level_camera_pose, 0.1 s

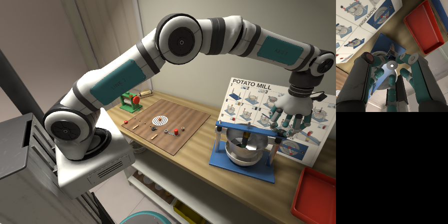R 404 416 442, 0 100 0, -72 0 -70, 40, tips 0 -28 146, 26 -9 147, 16 23 147, -16 23 146, -27 -9 146. Base. Camera 1650, -5 56 83, 100 10 0
R601604361500600500428500430040t500500500i500500500m500500500r500500500l500500500 B500500500

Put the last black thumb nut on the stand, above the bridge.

R594598364500600500435500424042t500499500i502500500m501501500r499501500l498500500
